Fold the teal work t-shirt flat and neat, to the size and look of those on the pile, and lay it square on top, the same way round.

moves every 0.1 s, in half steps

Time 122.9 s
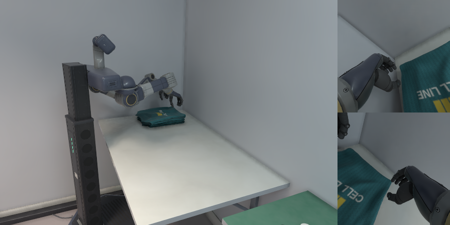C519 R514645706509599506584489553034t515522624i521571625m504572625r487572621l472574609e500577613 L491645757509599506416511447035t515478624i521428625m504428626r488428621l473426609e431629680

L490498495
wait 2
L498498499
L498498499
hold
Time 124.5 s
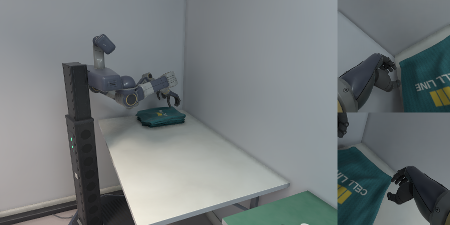C519 R508644703509599506584489553034t515522624i521571625m504572625r487572621l472574609e501575611 L485644755509599506416511447035t515478624i521428625m504428626r488428621l473426609e430632679

R461492474 L458492479502502499500
R459492472499500498500 L456492477
R456492471 L454494476
R454492472501500498500e497484497 L454492476499500498500
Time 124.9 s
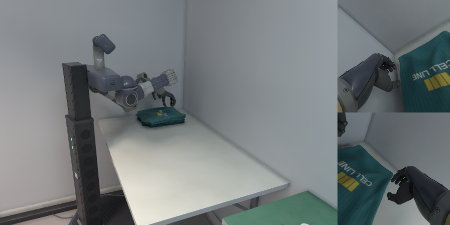C519 R499642697510599506584488553034t515522624i521571625m504572625r487572621l472574609e501572610 L475642750510599507416512447035t515478624i521428625m504428626r488428621l473426609e428637676

R456494471e495484497 L454490476
R456494471e496488499 L456492477
R459494472500500500500e496492501 L458494479500500500500
R464492477e494490502 L463492481
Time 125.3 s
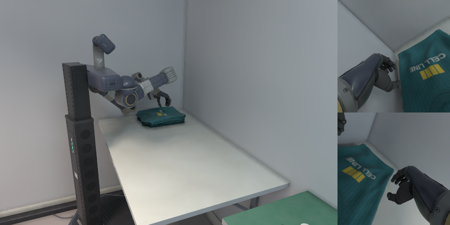C519 R490641691511599507584486553034t515522624i521571625m504572625r487572621l472574609e500568609 L466641746511599507416513447035t515478624i521428625m504428626r488428621l473426609e425642673

R469494480499500498500 L468494482500500500500
R474496482 L473494487
R485496490 L483496492
hold
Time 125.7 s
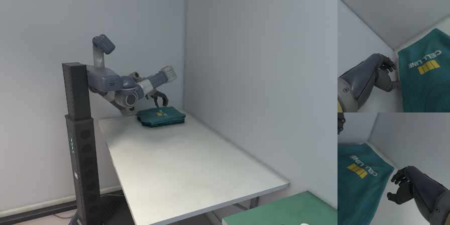C519 R486640689512599507584486553034t515522624i521571625m504572625r487572621l472574609e499567609 L461640744511599507416513447035t515478624i521428625m504428626r488428621l473426609e424644672

hold
hold
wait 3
L501498496
hold
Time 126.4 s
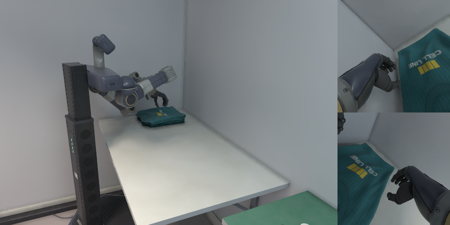C519 R486640689512599507584486553034t515522624i521571625m504572625r487572621l472574609e499567609 L461640743511599507416513447035t515478624i521428625m504428626r488428621l473426609e424643672

hold
hold
R498496499 L498496499e503494497
R498488499e500490500 L498488499e503484497
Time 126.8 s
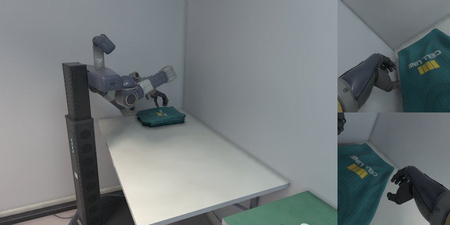C519 R486640689512599507584486553034t515522624i521571625m504572625r487572621l472574609e499566610 L461640743511599507416513447035t515478624i521428625m504428626r488428621l473426609e424643672

R499476496e500478500 L499476498e502476499
R499464496e502468499 L499464498e500466500
R499454498e502460499 L499454498e501456502
R499446498e501454498 L499446498e503450503
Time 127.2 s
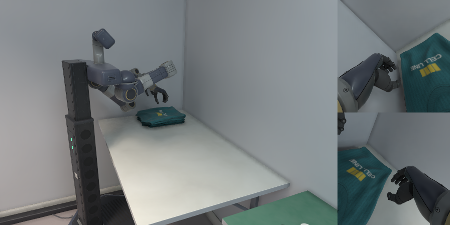C519 R486631689512599507584486553034t515522624i521571625m504572625r487572621l472574609e499559609 L462631743511599507416513447035t515478624i521428625m504428626r488428621l473426609e425636672

R499446498e501454498 L499446498e504452505
R499454498e499458498 L498452499e503456503
R499462498e500464500 L498460499e500460500
R498462499e501464502 L499460498e499460498
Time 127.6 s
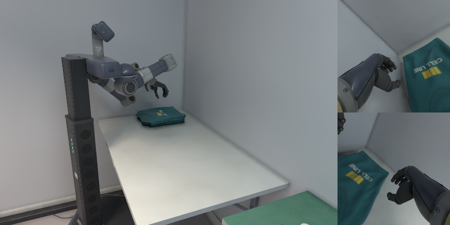C519 R486621689512599507584486553034t515522624i521571625m504572625r487572621l472574609e499549609 L461621744511599507416513447035t515478624i521428625m504428626r488428621l473426609e425626673

R497458497e500462500 L499458496e499460498
R499458496e502462499 L499458496e500460500
R499458498e502462499 L499458498e500460500
R499460498e500462500 L499460498e500460500
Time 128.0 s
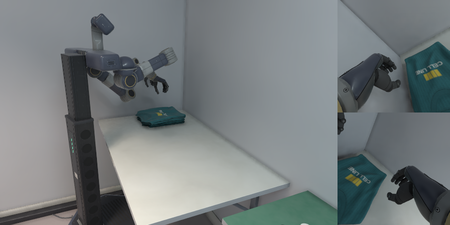C519 R486612689512599507584486553034t515522624i521571625m504572625r487572621l472574609e499540609 L462612743511599507416513447035t515478624i521428625m504428626r488428621l473426609e425617673

R499462498e500462500 L499460498e500460500
R499460498e500462500 L499460498e500460500
R497458497e500462500 L498458499e500460500
R497458497e500462500 L497458497e500460500
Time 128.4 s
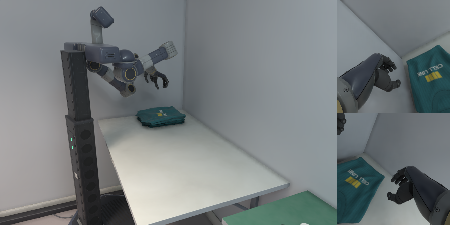C519 R486603689512599507584486553034t515522624i521571625m504572625r487572621l472574609e499531609 L462603744511599507416513447035t515478624i521428625m504428626r488428621l473426609e425608673

R499462498e501464502 L499460496e499462498
R499470498e501468504 L499470498e496466495
R499482498e501478504 L499482498e496476495
hold
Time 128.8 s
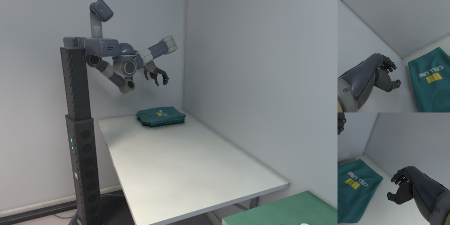C519 R486598689512599507584486553034t515522624i521571625m504572625r487572621l472574609e499524610 L462598743511599507416513447035t515478624i521428625m504428626r488428621l473426609e425601672

hold
hold
hold
hold
Rt501500500i500502500
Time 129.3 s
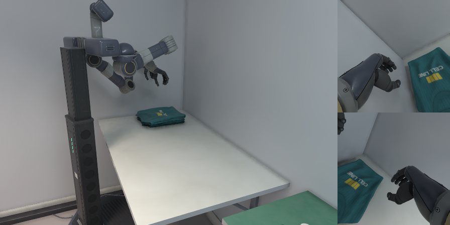C519 R486598689512599507584486553034t515522624i521571625m504572625r487572621l472574609e499524610 L462598743511599507416513447035t515478624i521428625m504428626r488428621l473426609e425601672

Rt521510500i501511501m500507502r500502501
Rt544530490i503540494m500530503r499517502l498506500
Rt549549473i504557482m500554496r498539498l495516498
Rt528559459i504548478m501561482r496554487l490537486
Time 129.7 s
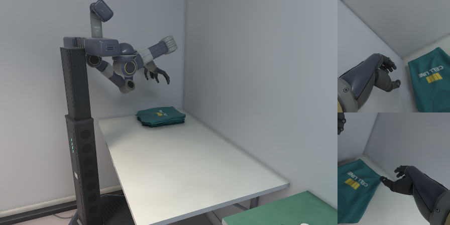C519 R486598689512599507584486553044t567560607i524622615m504617626r486602622l468587608e499524610 L462598744511599507416513447035t515478624i521428625m504428626r488428621l473426609e425601672

Rt500552459i503528480m501546476r496551476l491539479
Rt486533474i502513488m500520486r498531479l495525484
Rt489514489i501508492m500510490r499513488
Rt494505498m500505494r500504495l499505495
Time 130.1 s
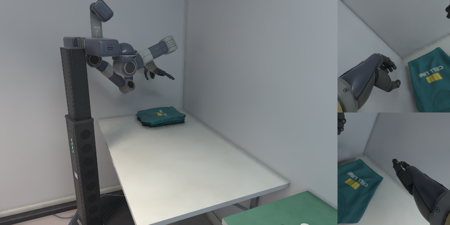C519 R486598689512599507584486553029t559602573i527643598m504651605r482643599l461620589e499524610 L462598743511599507416513447035t515478624i521428625m504428626r488428621l473426609e425601672

R498502492502498499500t496502500r500502498
R498510478502494499500t497501502
R498520465502488499500t498500501m500501500
R500526458503486497500t499500500
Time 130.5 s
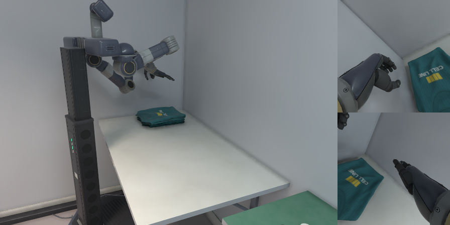C519 R486601684512599509580484558030t557603575i527644597m504654601r482645598l460623585e501524606 L462598744511599507416513447035t515478624i521428625m504428626r488428621l473426609e425601672

R499530452505484496500t500500499
R498534451504482499500t499501500e521504465
R498536449504482499500t498501500e520506463
R499540446505480496500e524512460
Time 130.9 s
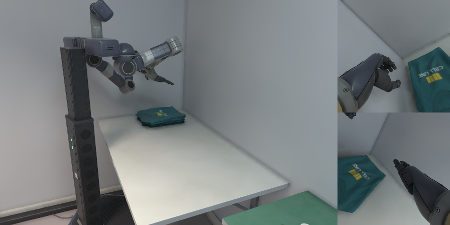C519 R486609674513598515571481567029t555604574i527644597m504654602r482645598l460623585e506525599 L462598743511599507416513447035t515478624i521428625m504428626r488428621l473426609e425601672

R499542446505478496500t501500500
R499544446505478496500t501500500
R498548444505476496500
R499552446505476496500e525532451
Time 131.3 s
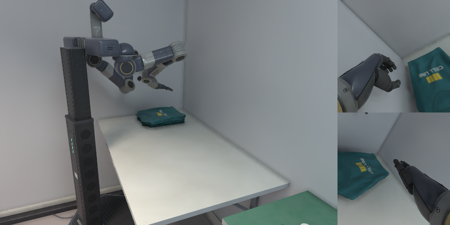C519 R486620662513597521557476578029t556604574i527644597m504654602r482645598l460623585e512531589 L462598743511599507416513447035t515478624i521428625m504428626r488428621l473426609e425601672

R500554450505476496500
R501554452505474496500t501499500e522556433
R501556454505474496500e522576410
R502556458507474496500t499500500e514588396
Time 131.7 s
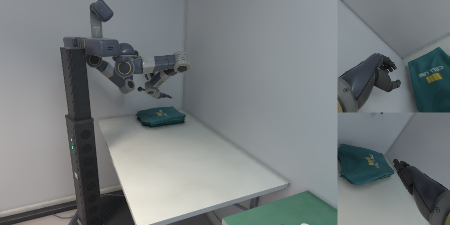C519 R486632652510596527540471587030t556603574i527644597m504654602r483645598l460623585e517544574 L462598743511599507416513447035t515478624i521428625m504428626r488428621l473426609e425601672

R504558463507474496500t499500500e501588387
R505558467507474496500e487578398
R506558471507472496500
R506558477506470498500
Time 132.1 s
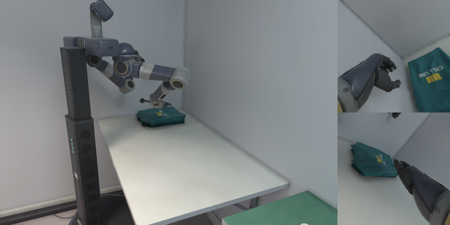C519 R488644646508594533523466591030t555604574i527644597m504654602r483645598l460623585e515561552 L462598743511599507416513447035t515478624i521428625m504428626r488428621l473426609e425600672

R507558481506470498500
R506550484506472500500
R504544484506476500500
R506546484504476499500e369640415
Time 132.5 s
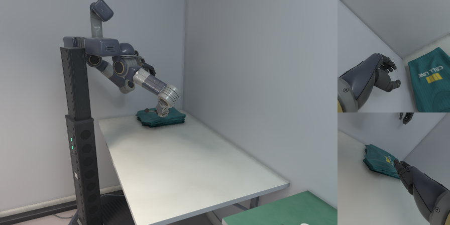C519 R489655643500592538503462592030t555604574i527644597m504654602r483645598l460623585e501580533 L462598743511599507416513447035t515478624i521428625m504428626r488428621l473426609e425600672

R508548485502474499500e355642450
R507548488504474501500e386608495
R504552491506472500500
R502554493506472500500
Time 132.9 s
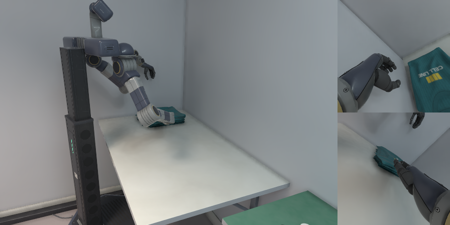C519 R491668640492591541482458589030t555604574i527644597m504654602r483645598l460623585e477604529 L462598743511599507416513447035t515478624i521428625m504428626r488428621l473426609e425600672

R503552495504472501500
R499550498504474501500
R497546503504482501500
R495544510502488501500
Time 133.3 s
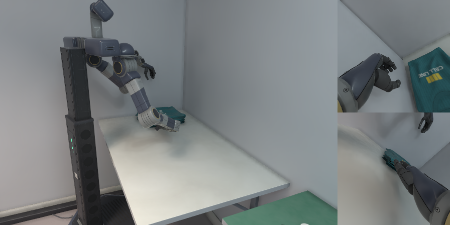C519 R491678640485589542469455584030t555604574i527644597m504654602r483645598l460623585e476610538 L462598743511599507416513447035t515478624i521428625m504428626r488428621l473426609e425600672

R494540516501490502500
R495534518500494500500
R495518510502496499500
R498504501
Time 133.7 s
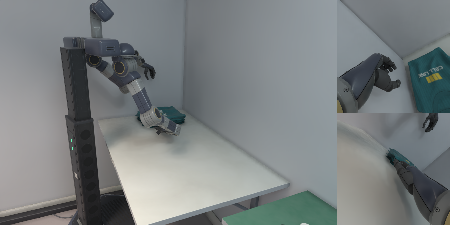C519 R490685643482589542465454581030t555604574i527644597m504654602r483645598l460623585e477612546 L462598743511599507416513447035t515478624i521428625m504428626r488428621l473426609e425600672

hold
hold
hold
hold
R496498501
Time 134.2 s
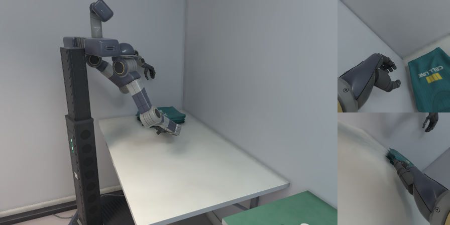C519 R490685643482589542465454581030t555604574i527644597m504654602r483645598l460623585e477612546 L462598743511599507416513447035t515478624i521428625m504428626r488428621l473426609e425600672

hold
hold
R500500500
R514500506
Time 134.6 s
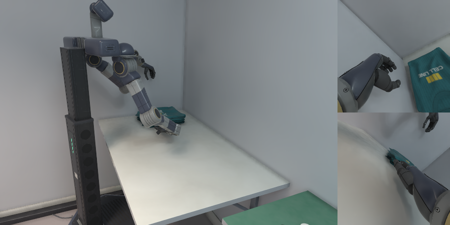C519 R490685643482589542465454581030t555604574i527644597m504654602r483645598l460623585e477612546 L462598743511599507416513447035t515478624i521428625m504428626r488428621l473426609e425600672

R531498512
R542498517498500499500
R550498521
R552498522
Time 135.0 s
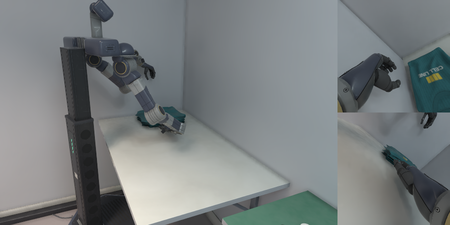C519 R499685647482589541465455582030t555604574i527644597m504654602r483645598l460623585e484610553 L462598743511599507416513447035t515478624i521428625m504428626r488428621l473426609e425600672

R557498523
R554498522500502500500
R550498521
R545498518
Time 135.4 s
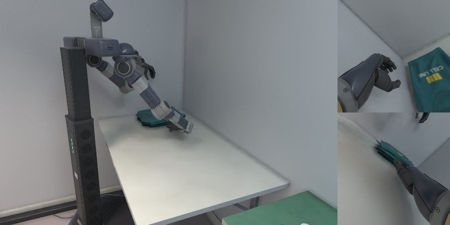C519 R511685652482589541465455582030t555604574i527644597m504654602r483645598l460623585e491607566 L462598743511599507416513447035t515478624i521428625m504428626r488428621l473426609e425601672

R535498515
R519498507
hold
R498498499
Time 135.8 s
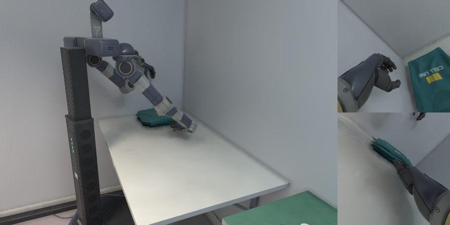C519 R517685654482589541465455582030t555604574i527644597m504654602r483645598l460623585e493605574 L462598743511599507416513447035t515478624i521428625m504428626r488428621l473426609e425601672

hold
hold
hold
R487498491
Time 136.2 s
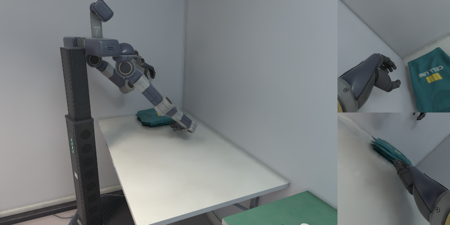C519 R516685654482589541465455582030t555604574i527644597m504654602r483645598l460623585e493605574 L462598743511599507416513447035t515478624i521428625m504428626r488428621l473426609e425601672

R477498484499500498500
R467498480
R463498480
R460500483
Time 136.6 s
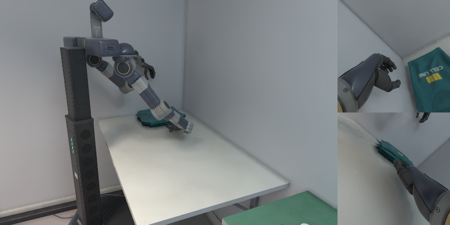C519 R510686650483590541465456582030t555604574i527644597m504654602r483645598l460623585e490607563 L462598743511599507416513447035t515478624i521428625m504428626r488428621l473426609e425600672

R456500486
R455502488
R456500492498500501500
R455500496498498499500
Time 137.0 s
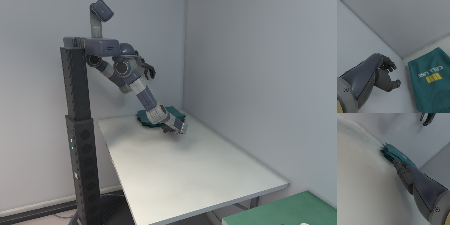C519 R500686648483590540465456583030t555604574i527644597m504654602r483645598l460623585e485610555 L462598743511599507416513447035t515478624i521428625m504428626r488428621l473426609e425600672

R456502498
R455502503500498500500
R456502506
R460502514500498500500
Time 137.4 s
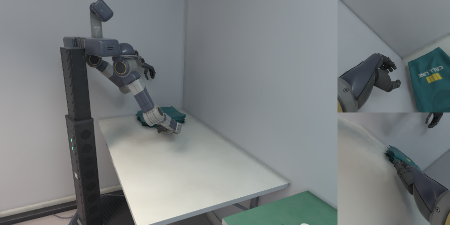C519 R491687649483590540464457582030t555604574i527644597m504654602r483645598l460623585e481612552 L462598743511599507416513447035t515478624i521428625m504428626r488428621l473426609e425600672

R470500519
R477500521
R483500521
R489500520
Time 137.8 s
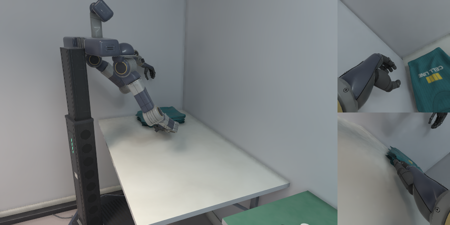C519 R487687654483590540463457582030t555604574i527644597m504654602r483645598l460623585e480613554 L462598743511599507416513447035t515478624i521428625m504428626r488428621l473426609e425600672

R492500517
R492498515
R491498513
R491498513
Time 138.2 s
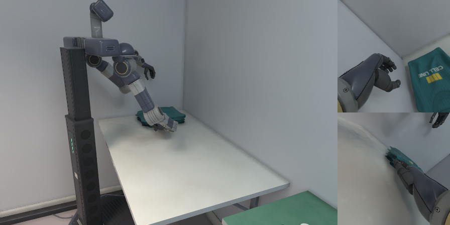C519 R485687658483590540463457582030t555604574i527644597m504654602r483645598l460623585e481613557 L462598743511599507416513447035t515478624i521428625m504428626r488428621l473426609e425600672

R493498512
R493498512
R493498512
R492498515
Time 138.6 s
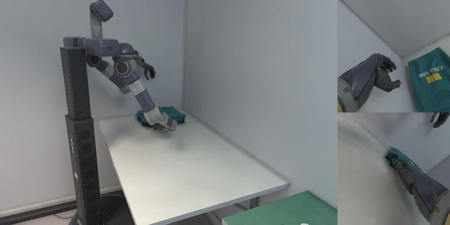C519 R484687661483590540463457582030t555604574i527644597m504654602r483645598l460623585e481613559 L462598743511599507416513447035t515478624i521428625m504428626r488428621l473426609e425600672

R492500515
R491500513
R493498512
R493498512
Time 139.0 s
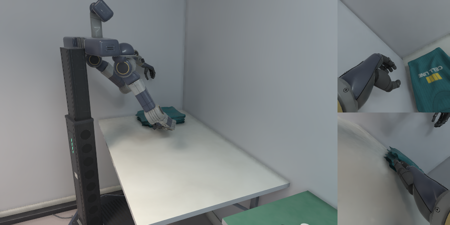C519 R482687664483590540463457582030t555604574i527644597m504654602r483645598l460623585e481614561 L462598743511599507416513447035t515478624i521428625m504428626r488428621l473426609e425600672

R493498512
R494498508m500499500
hold
hold
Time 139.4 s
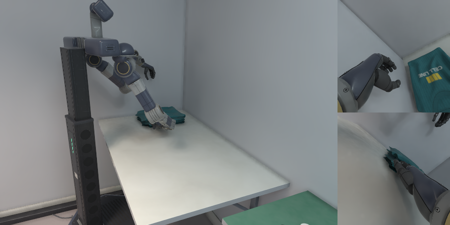C519 R482687666483590540463457582029t555604574i527644597m504653602r483645598l460623585e482614563 L462598743511599507416513447035t515478624i521428625m504428626r488428621l473426609e425600672

hold
hold
R495500504500498500500
R494500508
R493500512
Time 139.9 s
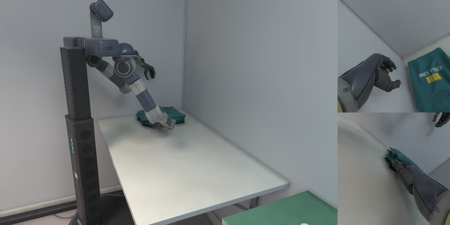C519 R481687667482590540463456582029t555604574i527644597m504653602r483645598l460623585e482613564 L462598743511599507416513447035t515478624i521428625m504428626r488428621l473426609e425600672

R493500512500500500500
R493498512m501500500
R493498512
R493498510
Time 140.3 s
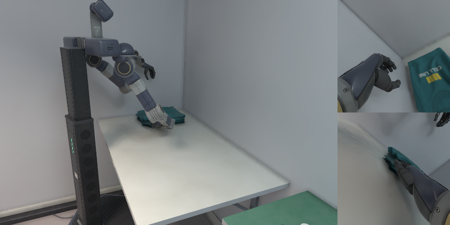C519 R480687670482590540463456582030t555604574i527644597m505653602r483645598l460623585e482613567 L462598743511599507416513447035t515478624i521428625m504428626r488428621l473426609e425600672

R493498510
R493498512m500501501
R493500510
R495500506
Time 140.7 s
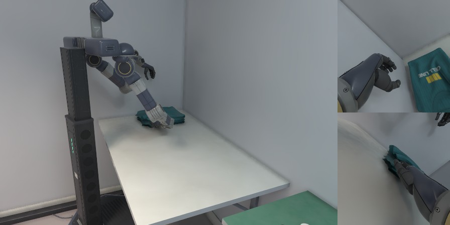C519 R479688672482590540463456582030t555604574i527644597m505654602r483645598l460623585e482613569 L462598743511599507416513447035t515478624i521428625m504428626r488428621l473426609e425600672

hold
R498498499
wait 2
Rm499500500
hold
L497500497t500497500i500504500m500504500r500503500l500504500
Rm500499501 L500508485502502499500t500489500i500511500m500511500r500511500l500510500
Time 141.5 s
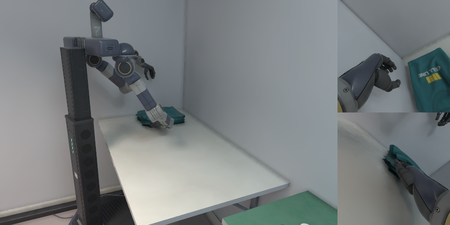C519 R479688673482590540463456582030t555604574i527644597m504654602r483645598l460623585e482613569 L462598743511599507416513447031t515476624i521431626m504431626r488430621l472429609e425601672

L502516470504502501500t500493499i500504499m500502499r500506500l500506500
L503524460506502505500t500499500i500502500m500502500r500501500l500502500
L504530455506502505500t500497500i500503500m500504500r500503500l500503500
L507534452507502504500t500498500m500505500
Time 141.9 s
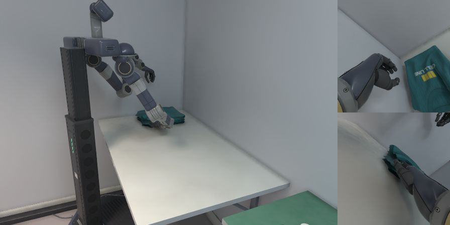C519 R479688673482590540463456582030t555604574i527644597m504653603r483645598l460623585e482613569 L463604735508599512415513449018t515470624i521437625m504437626r487437622l472435609e421607665

Rm500500499 L506538450508500506500t500496500m500504500
L506542448508502506500t501491498i500505499m500503499
L507544446508502506500t500499500i500501500m500501500
L507548446510502505500
